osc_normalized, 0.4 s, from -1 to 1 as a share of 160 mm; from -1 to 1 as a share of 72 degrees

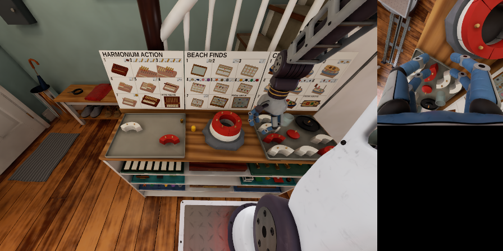R 656 -114 138, -7 -4 -100, 83 55 -8, 40, tips 19 -28 147, 18 28 147, -18 29 146, -18 -28 147. Base. Camera 292 191 552, 66 1 -76, 2 -100 0

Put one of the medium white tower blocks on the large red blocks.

[-0.216, -0.528, -0.296, 0.029, -0.093, -0.335, 0.36, 0.000, 0.000, 0.000, 0.000, 0.000, 0.000, 0.000, 0.000, 0.000, 0.000, 0.000, 0.000, 0.000, 0.000, 0.000]
